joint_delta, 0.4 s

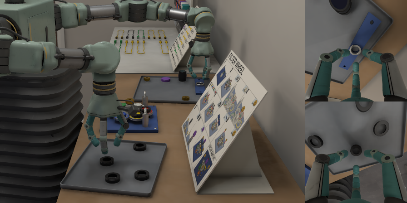R joints 105 62 -112 116 -116 95 -17, 427 -328 62, 0 0 -100, -76 -66 0, 46, tips 0 -31 146, 27 15 146, -27 16 146. L joints 94 40 -103 49 -112 100 43, 622 422 58, 0 0 -100, 40 92 0, 37, tips 0 27 147, 23 -13 146, -22 -13 146. Torso joints 336. Base. Camera 753 -1381 573, -17 93 -33, 98 19 1

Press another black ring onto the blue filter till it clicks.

R460497497495482464520499t500500500i500500500m500500500 L500500500499500500500501t500500500i500500500m500500500 B500500500
